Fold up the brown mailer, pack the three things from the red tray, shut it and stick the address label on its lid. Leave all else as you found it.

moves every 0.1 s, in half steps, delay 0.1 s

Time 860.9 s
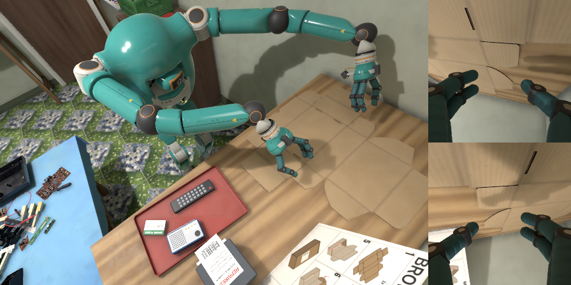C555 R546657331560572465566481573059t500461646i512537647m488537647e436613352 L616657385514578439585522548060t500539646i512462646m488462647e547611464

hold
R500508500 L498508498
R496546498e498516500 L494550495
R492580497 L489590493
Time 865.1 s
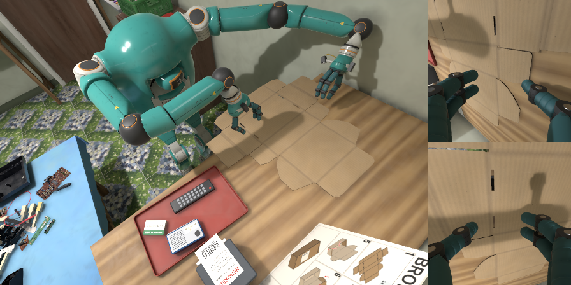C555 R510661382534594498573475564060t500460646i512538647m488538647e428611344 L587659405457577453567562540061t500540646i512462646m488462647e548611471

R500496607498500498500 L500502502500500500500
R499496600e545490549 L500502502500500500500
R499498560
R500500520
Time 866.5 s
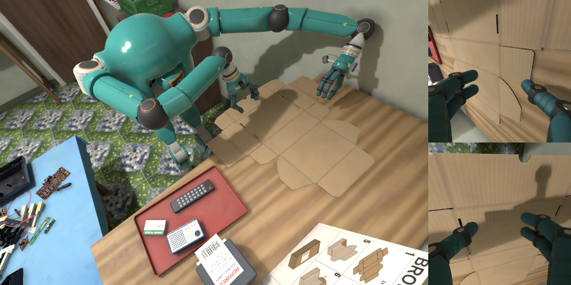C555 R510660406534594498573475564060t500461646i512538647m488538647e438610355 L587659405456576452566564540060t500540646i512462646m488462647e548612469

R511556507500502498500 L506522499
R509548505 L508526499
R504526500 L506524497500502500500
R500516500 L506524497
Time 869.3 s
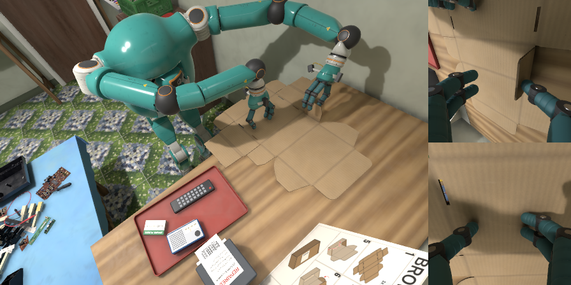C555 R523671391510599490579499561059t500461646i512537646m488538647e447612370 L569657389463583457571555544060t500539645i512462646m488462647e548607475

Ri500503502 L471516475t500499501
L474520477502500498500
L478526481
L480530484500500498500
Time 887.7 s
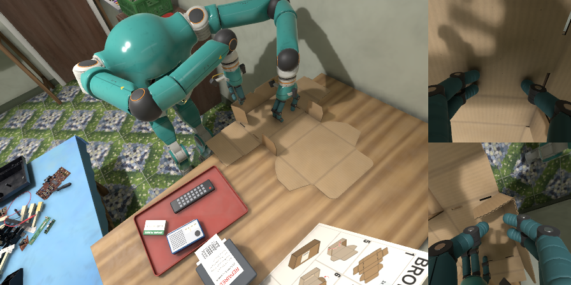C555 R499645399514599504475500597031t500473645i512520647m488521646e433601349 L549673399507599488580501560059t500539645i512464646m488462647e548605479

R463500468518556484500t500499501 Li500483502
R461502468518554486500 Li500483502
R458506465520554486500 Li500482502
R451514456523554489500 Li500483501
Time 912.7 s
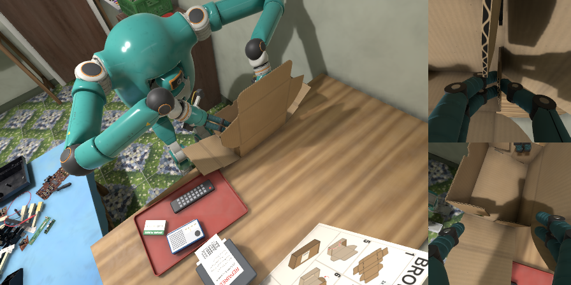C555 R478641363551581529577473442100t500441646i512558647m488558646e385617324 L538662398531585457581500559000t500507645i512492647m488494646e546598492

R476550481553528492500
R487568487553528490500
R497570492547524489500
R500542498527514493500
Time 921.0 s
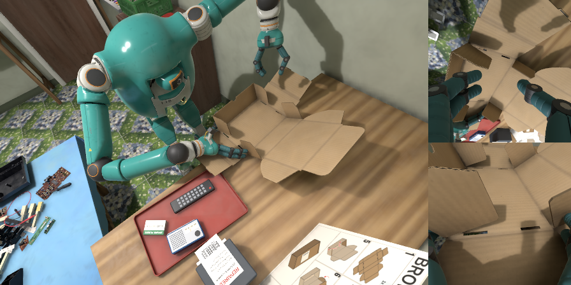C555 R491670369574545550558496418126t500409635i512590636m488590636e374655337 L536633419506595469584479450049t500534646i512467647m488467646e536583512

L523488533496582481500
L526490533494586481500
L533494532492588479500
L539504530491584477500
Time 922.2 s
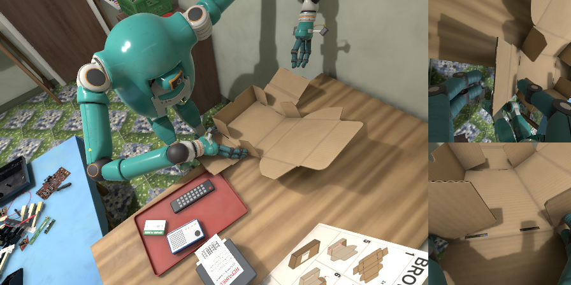C555 R491670370574546550557496418126t500409635i512590636m488590636e374655337 L568645438480584450430452448049t500534646i512467647m488467646e530583521

L527518511491530487500
hold
hold
hold
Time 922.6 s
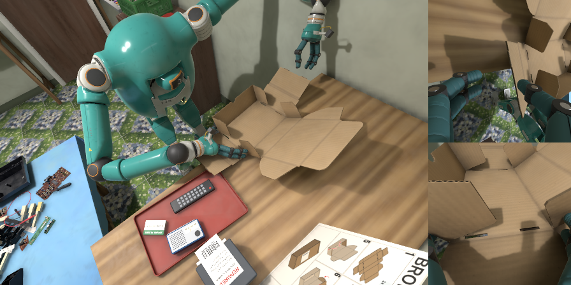C555 R491670370574545550558496418126t500409635i512590636m488590636e374655337 L572648440477583449421454460049t500534646i512467647m488467646e532584519

hold
hold
L498498500
hold
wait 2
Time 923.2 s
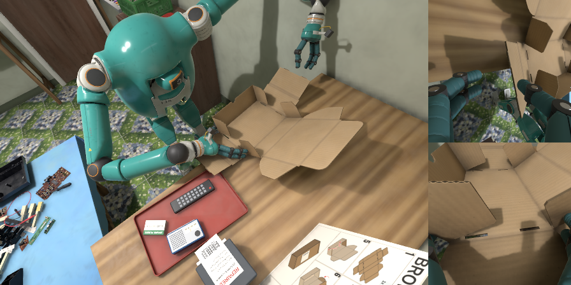C555 R491670370574546550558496418126t500409635i512590636m488590636e374655337 L571647439478583449421454460049t500534646i512467647m488467646e531584519

R476480481500498502500t500508505i500493505m500493505 L474484497509470511500t500495500i500505500m500507500
R454458463497496506500t500512508i500488508m500488508 L451468492516438520500m500510500
R449432454488490517500t500512508i500488508m500488508 L441460491518428522500t500495500i500505500m500505500
R458414457477482528500t500510507i500488507m500489507 L441460489519426524500t500495500i500506500m500505500e469486529
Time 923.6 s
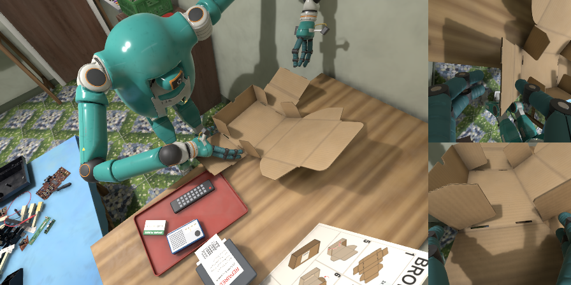C555 R484665364571549551559497420126t500417640i512583641m488583641e370651335 L565643438485585450441452435041t500530646i512471647m488473647e528581523

R483406476463476524500t500510504i500488504m500489504 L445462490519426524500t500495500i500505500m500503500
R502412498452472517500t500510502i500488502m500489503 L445464488517426524500t500494498i500505499m500505499
R519428514449468508500t500508501i500489501m500490502 L447468486517426526500t500497500i500503500m500502500
R528448523449466504500t500504500i500488500m500487500 L454472483515424526500t500492498i500506499m500506499
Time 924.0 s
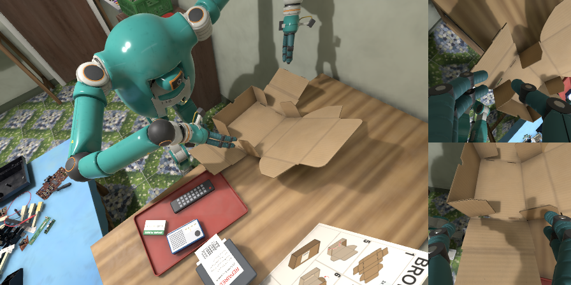C555 R481644362551575541576482438120t500430646i512567647m488569647e382626326 L551634436497591458501458409029t500524645i512477646m488478646e522577528

R535466528449464504500t500503500i500495500m500489500 L465480474513424524500t500501500i500500501m500499500
R541478531449464504500t500509500i500495500m500496500 L473488469512424521500t500501500i500499500
R545488533451464503500t500506500i500499500m500501500 L480498462510424521500t500504501
R545494533451462503500t500509502i500490501m500492501 L487502458508422521500i500499500m500499501
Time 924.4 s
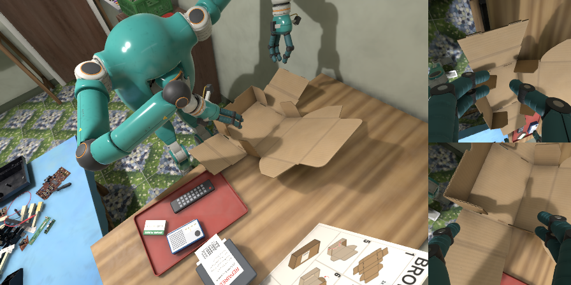C555 R489639368540589522590467471105t500438646i512560647m488561647e401613328 L545631429503594467557471423029t500523645i512477647m488477646e527578522

R547500533453460505500t500499500i500498500m500497500 L491506455506420519500
R547504529455460507500t500502499 L495510453506422517500
R549508528457456509500t500506500i500496500m500497500 L500512448506422517500e553538425
R550512524460456512500t500518501i500488501m500488501 L506512446504422517500
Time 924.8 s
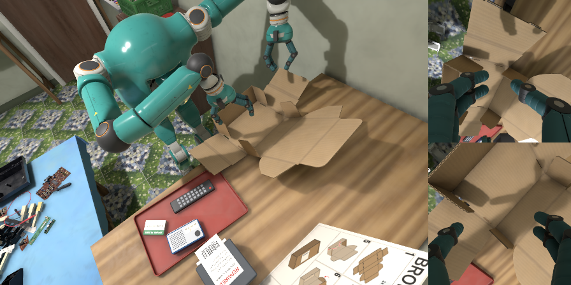C555 R498640373532595504594468507100t500440646i512556647m488557647e415606334 L543633420508596474590482461030t500524645i512477647m488477647e536584512

R552518522460456514500t500500499i500502500m500502500 L512516443504422515500
R554524520462456516500m500505499 L519522440502422514500
R557542516464460514500 L528524433501420512500
R555564508471466511500 L534528429501422510500
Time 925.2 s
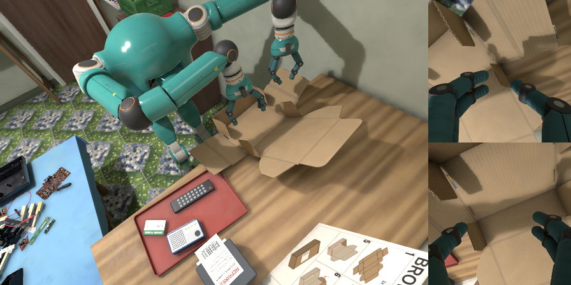C555 R510644377523596485588486546096t500443646i512556647m488556647e432600347 L547636407510598482598494519030t500524645i512477647m488477647e545591494

R546584499483480506500t500499500e536528542 L534530427501422510500
R533594492 L534526431501426510500
R517584492 L521516458499454506500
R506568497500500498500 L506506487
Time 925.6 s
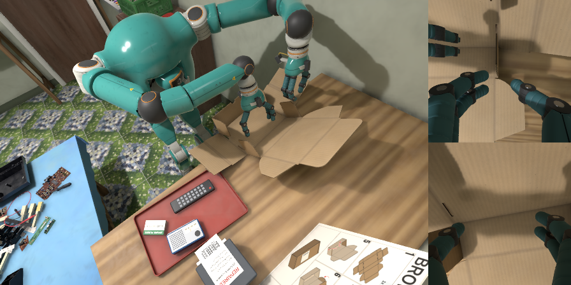C555 R519663376520595477582496557100t500441645i512558647m488558646e440606357 L554642393510599489574500567030t500524645i512477647m488477647e547598474

R500550502
R500536502
R500520500 L500500500
hold
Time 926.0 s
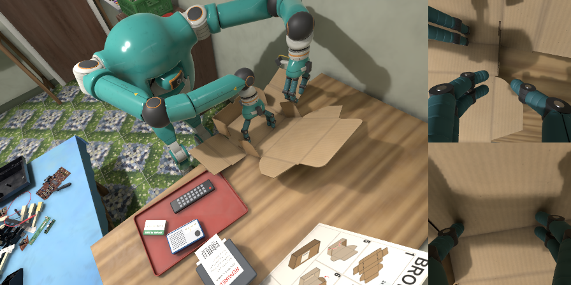C555 R520671377521595477582496557101t500440645i512557647m488558646e440612358 L554642392511599489572500569030t500524645i512477647m488477647e547599472

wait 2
Ri500501500
hold
R500516498t500501501 L500512498t500496500i500505500m500506500
R500520498 L496532498498500498500e501506508
Rt500502501 L492548497496500496500t500496500i500505500m500506500e501508508
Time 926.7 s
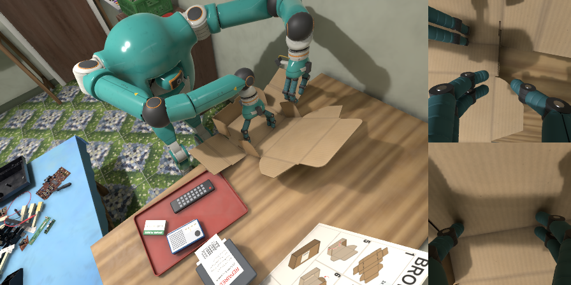C555 R520671376521595477582496557101t500440645i512558646m488558646e440612358 L554643392511599488572500569029t500524645i512478647m488478647e548599472

R498522498 L492552495t500496500i500505500m500506500
L496546496498500498500t500496500i500505500m500506500
L498540498t500496501i500505500m500506500
Rt500503501i500501500 L500528498t500496501i500505500m500506500
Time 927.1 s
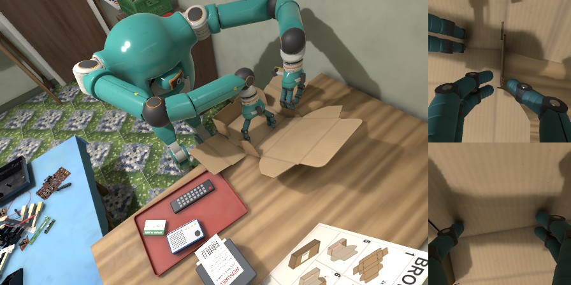C555 R520671376521595476582496557101t500440645i512558646m488558646e441612358 L552654392513598487572500569017t500518645i512484647m488485647e548602474

Lt500495500i500505500m500506500
Lt500494500i500505500m500506500
Ri500501501 Lt500494500i500506500m500506500
Lt500494500i500506500
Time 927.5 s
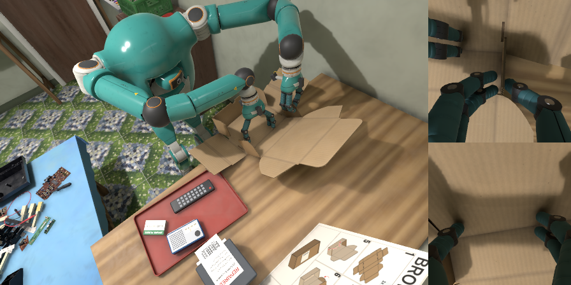C555 R520671376521595476582496557101t500440645i512558646m488558646e441612358 L552657392513598487572500569005t500513646i512489647m488492647e548603474

Ri500501501 Lt500498499i500501499m500502499
L497502506493500493500t500490495i500506497m500509496
L486502517482500484500t500481489i500513493m500516491
Rt500503501 L479502526475500475500t500476486i500518491m500521489
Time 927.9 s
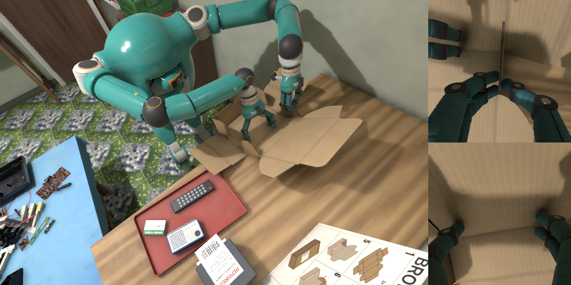C555 R520671376521595476582496557101t500441645i512558646m488558646e441612358 L552657392515598484572500569000t500510646i512493646m488494647e548603476

L477504526473500473500m500520489
L477506524476500477500m500520489
Ri500501501 L477508524480500484500
L479510524487500490500
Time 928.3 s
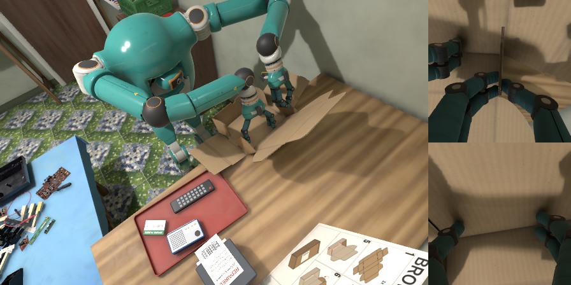C555 R520671376521595476582496557100t500441645i512558646m488558646e441612358 L546657398535587464572500569000t500509645i512494646m488495646e546600491

L481510522
L482512520504500502500
R500522498 L482514520
L479518522
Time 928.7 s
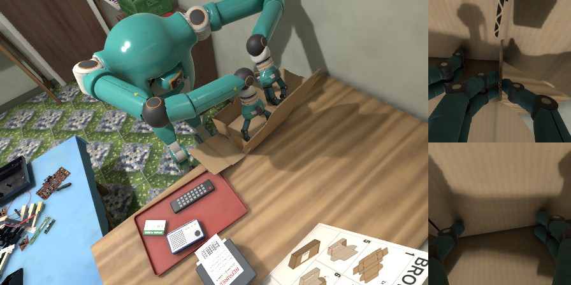C555 R520671377521595477581496558101t500440645i512558647m488558646e440612358 L542659402537584461573500569000t500509645i512494646m488496646e546600495

Rt500504501 L479520524506500505500
L484516518
Rm500502501
Ri500499500 L495508508m500518491
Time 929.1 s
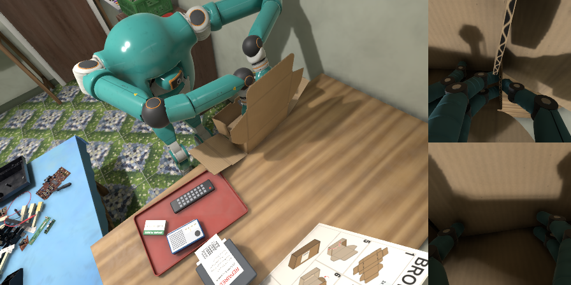C555 R519671377522595477580496560101t500440646i512559647m488557646e440612358 L539661405537585461573500569000t500509645i512494646m488496646e545600496

hold
Rt500505501
Ri500498500m500503501
R499494494m500503500 L495510506
R490446497502506500500 L495514506
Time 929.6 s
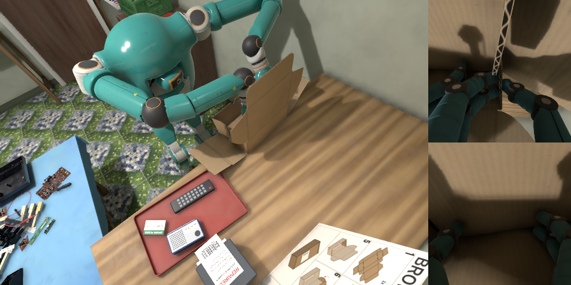C555 R519671377522595477580496560101t500441646i512560647m488557647e440612358 L539661405537585461573500569000t500509645i512494646m488496646e545600496

R484398502t500502500e490440483 L497516506
R477382506502504498500t500498499e486430482
R470394501510512497500t500497499m500499500e477446475
R457414489525528493500e459470455 Li500518490
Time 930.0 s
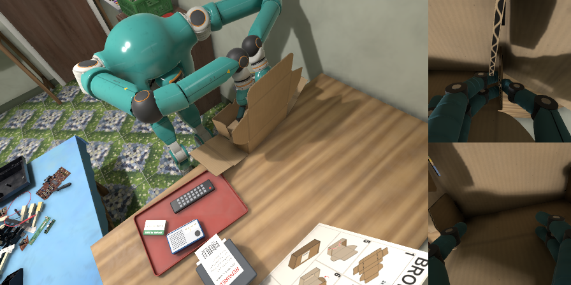C555 R515650378522595478582494557098t500444646i512558647m488560647e438602354 L539662406537585461573500569000t500509645i512494646m488496646e545600497

R448440480536540488500t500498500e444494439
R446466476538544486500m500499500e433514434
R450480476540546486500
R450486476540546486500
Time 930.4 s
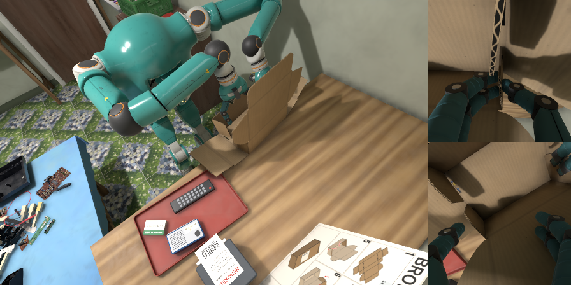C555 R502638374529596498593472522100t500441646i512558647m488559647e423601339 L539662406537585461573500569000t500509645i512494646m488496646e545600497

R451494472542544489500
R451500470545542491500
R455506471547540493500
R455512469547538495500
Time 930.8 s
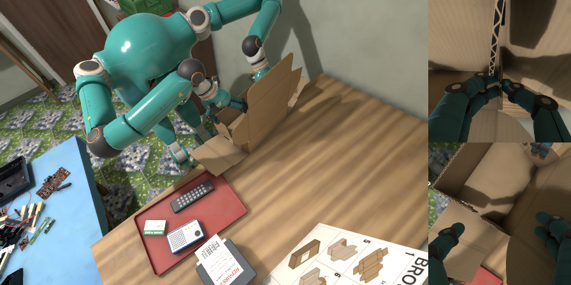C555 R492637368539590518591464480100t500441646i512558647m488558647e405611329 L539662406537585461573500569000t500509645i512494646m488496646e545600497

R457518467549536497500
R459524467551534498500
R465532470553532498500e413556490
R471540475553530498500
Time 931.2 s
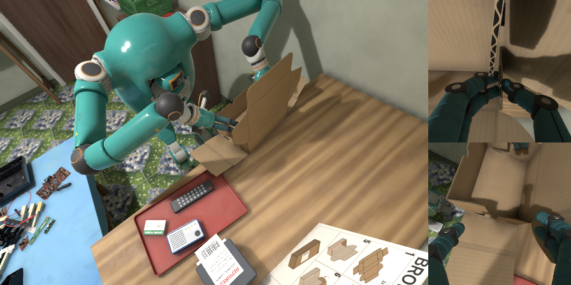C555 R484641362548580536582474449100t500441646i512558647m488558647e390620326 L539662406536585461573500569000t500509645i512494646m488496646e545600497

R480556482553530496500 L500514502
R493572489555528494500
R501564494543520495500
R502532496520510498500
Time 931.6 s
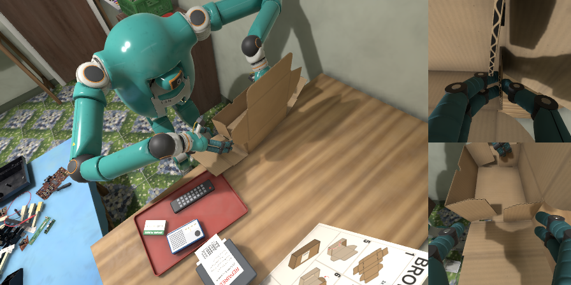C555 R480654359561558554567498426100t500441646i512558647m488558647e373639329 L538662406536585462573500569000t500509645i512494646m488496646e545600497

R502508498
hold
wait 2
Rt500496500i500504500m500504500
Rt500487500i500513500m500512500
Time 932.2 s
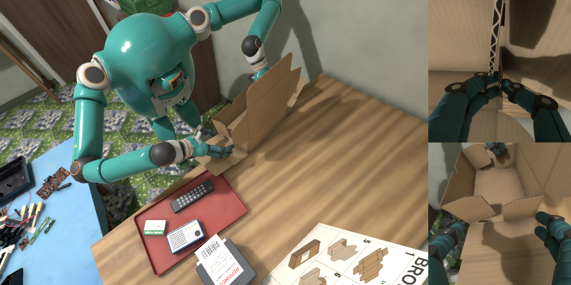C555 R481655359561557554566500425100t500441646i512558647m488558647e372640330 L538662406536585462573500569000t500509645i512494646m488496646e545600497

Rt500480497i500521497m500520497
Rt500477492i500525491m500525491
Rt500475486i500527486m500527486
Rt500478484i500526484m500526484
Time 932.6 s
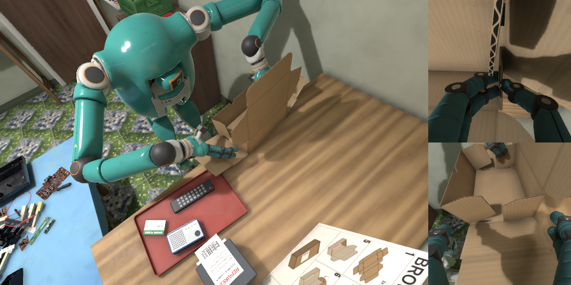C555 R481655359561557554566500425126t500416639i512584640m488584640e372640330 L538662406536585462573500569000t500509645i512494646m488496646e545600497

Rt500482486i500518488
hold
hold
R514524516499498494500
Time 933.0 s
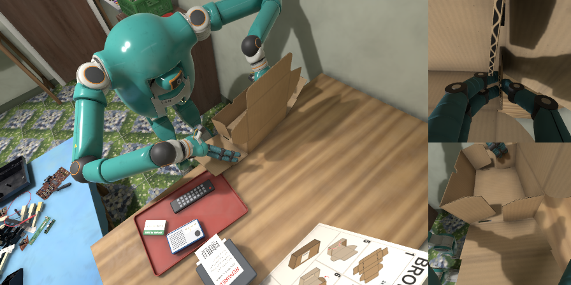C555 R481655359561557554566500425126t500398626i512602629m488602629e372640330 L538662406536585462573500569000t500509645i512494646m488496646e545600497

R529548529495498487500
R534556534496498485500
R533546532496498485500
R531532532501498488500
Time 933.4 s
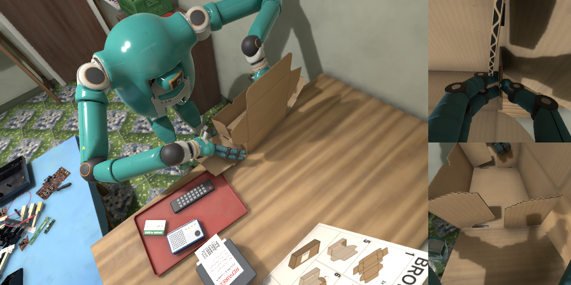C555 R486664365565553554567492427126t500398625i512601629m488602629e375646333 L538662406536585462573500569000t500509645i512494646m488496646e545600497

R531518530505498489500
R529512527507500491500
R527508525509500493500 Li500519489m500517492
R518506516507500495500
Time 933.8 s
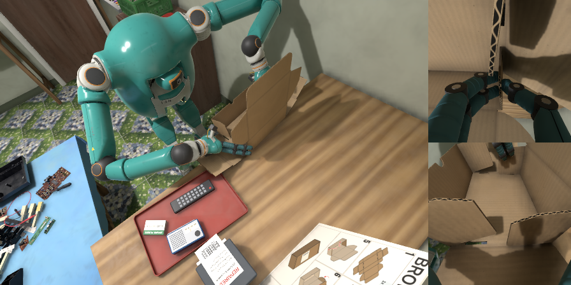C555 R493668371569546557567489427126t500398625i512601629m488602629e379653337 L538662406536585462573500569000t500509645i512494646m488496646e545600497

hold
hold
hold
Rt500509508m500490506
R502500500t500504503i500497502m500497502 L502512500
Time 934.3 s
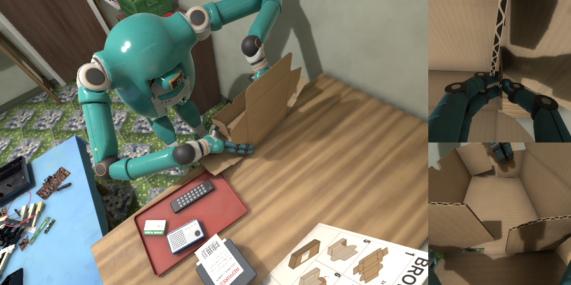C555 R494668372570543557567490426126t500398625i512602629m488602629e380656339 L538662406536585462573500569000t500509645i512494646m488496646e545600497

Ri500496503
R502498500502498500500t500503502i500492505m500498501
R502498500m500497502 L502510500
Ri500495504
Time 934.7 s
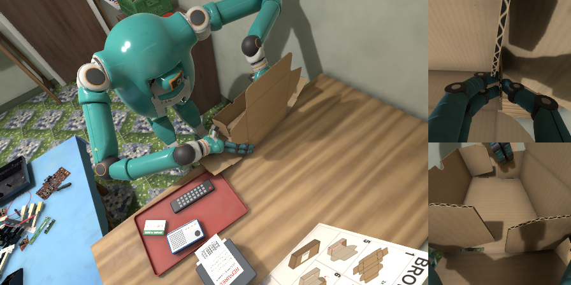C555 R494668372570542558567490426126t500402628i512598631m488597632e380656339 L538662406536585462573500569000t500509645i512494646m488496646e545600497

R502500500t500503502i500498502 L502508500
R502500498
R502498498502498500500i500495503m500499501
hold
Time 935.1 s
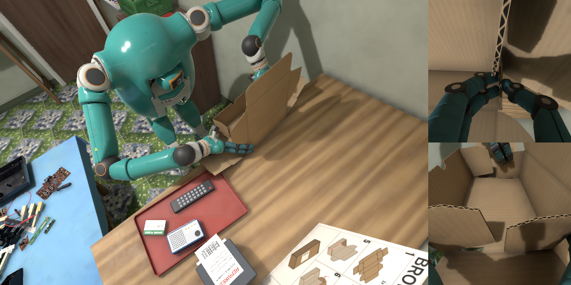C555 R495668372570542558567490427126t500403630i512598631m488595634e380656339 L539662406536585462573500569000t500509645i512494646m488496646e545599497

Ri500495503 L502506500
hold
hold
L500504500
L500502500
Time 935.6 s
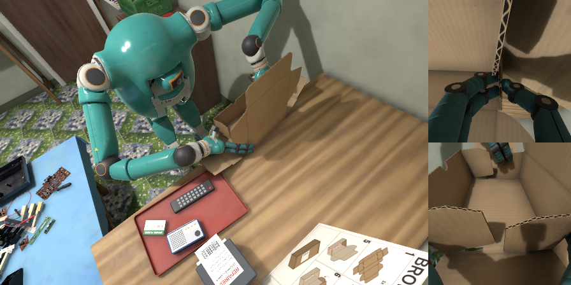C555 R495668372570542559567491427126t500404630i512596633m488594634e380656339 L538662406536585462573500569000t500509645i512494646m488496646e545599497

L502500498
L502498498
L500498500
L500498500
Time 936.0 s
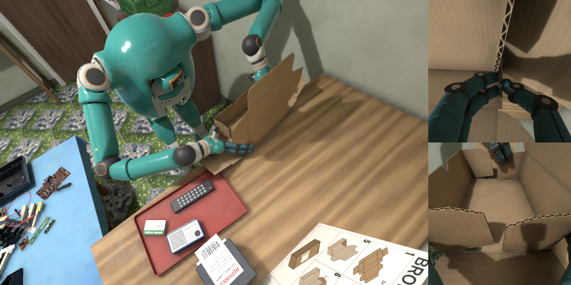C555 R495668372569542559567491427126t500404630i512595633m488594634e380656339 L539661406536586462573500569000t500509645i512494646m488496646e545599497

L500496500
L500496500
hold
L500498498
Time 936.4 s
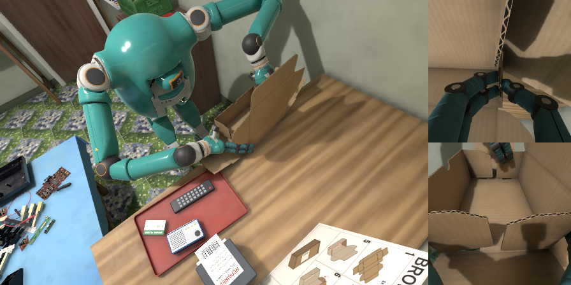C555 R495668372569542559568491427126t500403630i512595633m488594634e380656339 L539660406536586463573500569000t500509645i512494646m488496646e545599497

hold
hold
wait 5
L498502502
L498504502
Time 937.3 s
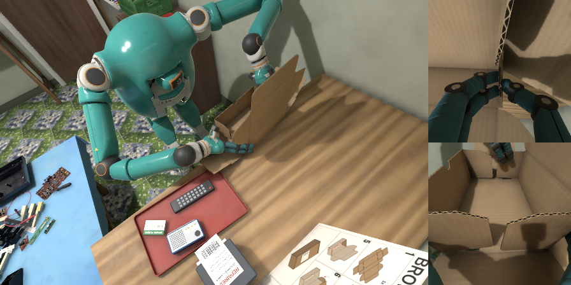C555 R495668372569542559567491427126t500403630i512595633m488594634e380656339 L539660406536586463573500569000t500509645i512494646m488496646e545599497

L498504502
Rt500501501 L498504502500500500500
Ri500497502
hold
